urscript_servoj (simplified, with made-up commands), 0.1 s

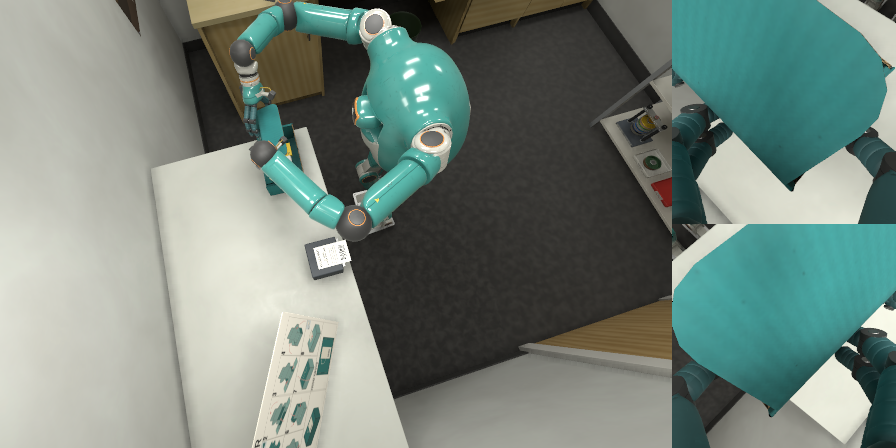R joints 81 56 -45 99 97 -87 7, 494 -105 183, 6 40 -91, 60 72 36, 93, tips 0 -56 145, 12 55 146, -12 54 146. L joints 99 55 -69 93 109 -72 0, 502 44 182, 3 -42 -91, -50 78 -38, 93, tips 0 55 145, 12 -55 147, -12 -54 146. Torso joints 469. Base. Camera 430 604 1145, -7 -28 -96, -96 29 -1
right: servoj([1.4190, 0.9841, -0.7789, 1.7295, 1.7003, -1.5224, 0.1185])
right: rq_move(67)
right: set_thumb([0.000, -0.056, 0.145])
right: set_index([0.012, 0.055, 0.146])
right: set_middle([-0.012, 0.054, 0.146])
left: servoj([1.7228, 0.9525, -1.2048, 1.6285, 1.8961, -1.2653, -0.0042])
left: rq_move(67)
left: set_thumb([0.000, 0.055, 0.145])
left: set_index([0.012, -0.055, 0.147])
left: set_middle([-0.012, -0.054, 0.146])
set_torso([0.469])
set_base([0.000, 0.000, 0.0000])

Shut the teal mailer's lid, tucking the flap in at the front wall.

right: servoj([1.3682, 1.0335, -0.7783, 1.8834, 1.6129, -1.4407, 0.1559])
right: rq_move(69)
right: set_thumb([0.000, -0.055, 0.146])
right: set_index([0.012, 0.054, 0.146])
left: servoj([1.7007, 1.0083, -1.2177, 1.7884, 1.7796, -1.1715, 0.0614])
left: rq_move(69)
left: set_index([0.012, -0.054, 0.147])
set_base([0.000, 0.000, 0.0001])
